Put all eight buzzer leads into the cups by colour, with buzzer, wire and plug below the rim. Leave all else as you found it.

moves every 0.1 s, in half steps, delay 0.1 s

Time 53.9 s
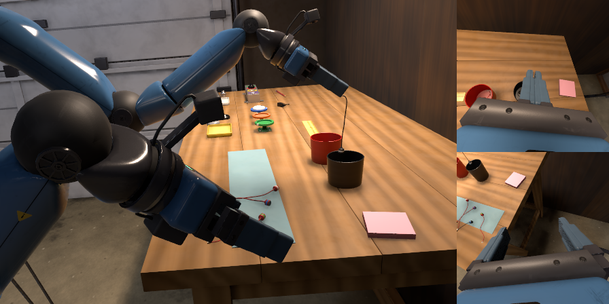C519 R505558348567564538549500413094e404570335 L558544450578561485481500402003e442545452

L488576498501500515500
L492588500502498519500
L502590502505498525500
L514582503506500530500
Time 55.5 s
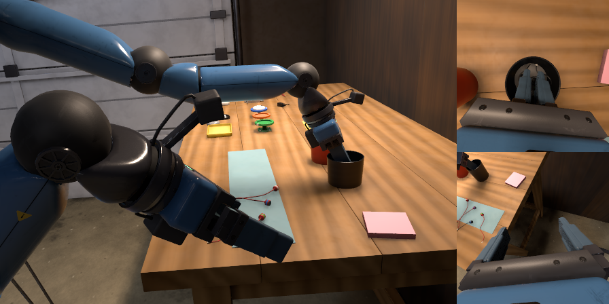C519 R505558348567564538549500413094e404570335 L563588451543590491481500402013e459523450

hold
L496476499499500494500
L492450500498500487500
L481438502497500483500
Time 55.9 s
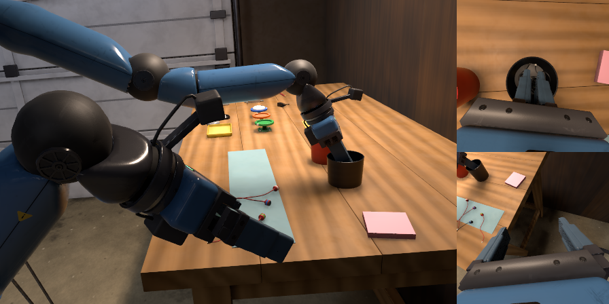C519 R505558348567564538549500413094e404570335 L562583451547588491481500402013e454530450

L469432500496500479500
L454444497498502481505
L428476492499504485500
L411502489498506489510
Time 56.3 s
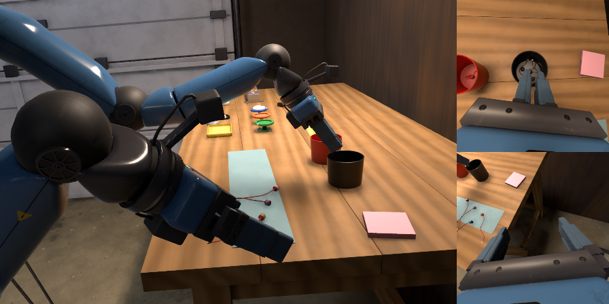C519 R505558348567564538550500413094e404570335 L551572450558580489480501402013e440547450

L403514487498508491500
L401516487498508491514
L401516487497506493500
L401516487497506493518
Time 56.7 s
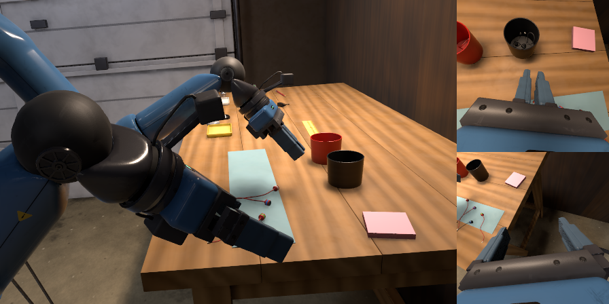C519 R505558348567564538550500413094e404570335 L529575448563576484475500403021e419561449

L401516485498506491500
L401518485498506491504
L403516487498506491500
L405516488498506491504
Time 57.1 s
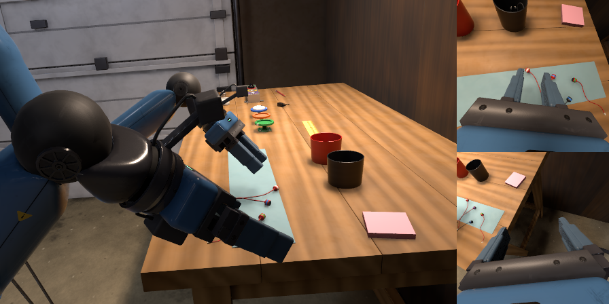C519 R505558348567564538550500413094e404570335 L508579445567572480471500404035e396569447

L409516486497506493500
L425512489497506495500
L449508492499504496500
L473506495
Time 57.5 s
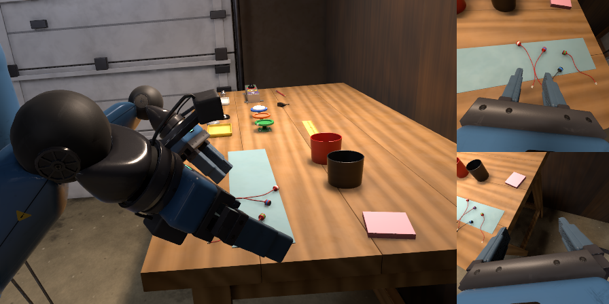C519 R505558348567564538549500413094e404570335 L491581443569568477468500405039e377571444

L488502498
hold
hold
hold
L506518499498500500479
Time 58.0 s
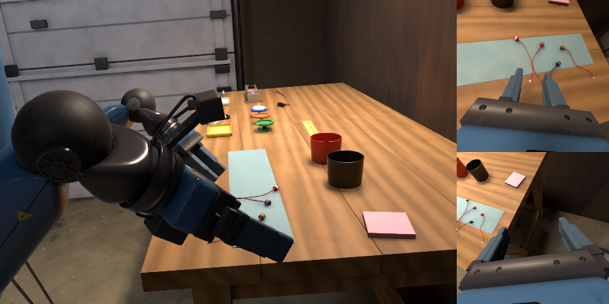C519 R505558348567564538549500413094e404570335 L490582442569568476468500405039e376571444

L513536498
L513540498
L511536498
L509526498
